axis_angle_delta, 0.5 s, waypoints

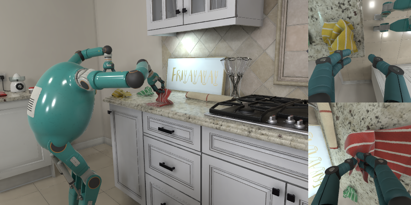R 523 -323 1005, 64 1 -77, -77 -4 -64, 0, tips 0 -11 145, 12 0 146, -12 -1 146. L 397 183 1058, 0 -2 -100, -100 8 0, 41, tips 0 30 145, 12 -28 147, -12 -29 146. Base. Camera -504 -1621 1242, 58 79 -19, 80 -60 -3

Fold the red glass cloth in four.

right position: -2.8 -0.4 -2.5; rotation: 0.05 -1.00 0.07 5.1; thumb: 0.0 2.6 -1.5; index: 0.0 -2.0 -1.2; middle: 0.0 -1.8 -1.0
left position: 0.1 0.0 -0.1; rotation: 0.20 0.54 -0.82 0.2; gripper: 4.1; thumb: 0.0 0.0 0.0; index: 0.0 0.0 0.0; middle: 0.0 0.0 0.0
base: 0.0 0.0 0.0
